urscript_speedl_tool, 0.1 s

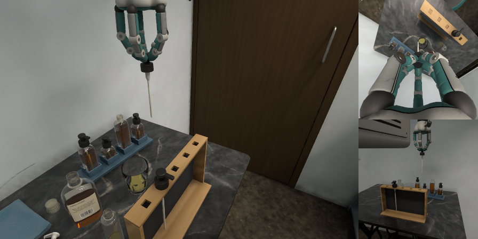R -75 112 464, 0 100 0, -78 0 -63, 15, tips 0 -15 146, 13 -5 146, 9 12 146, -10 13 146, -16 -4 146. Base. Camera 518, 0 53 85, 100 0 0

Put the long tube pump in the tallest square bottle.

speedl(in_tool([-0.240, -0.036, 0.001, 0.03, 0.01, -1.87]), a=5)
rq_move(254)
set_thumb([0.000, 0.000, 0.000])
set_index([0.000, 0.000, 0.000])
set_middle([0.000, 0.000, 0.000])
set_ring([0.000, 0.000, 0.000])
set_little([0.000, 0.000, 0.000])
set_base([0.000, 0.000, 0.00])
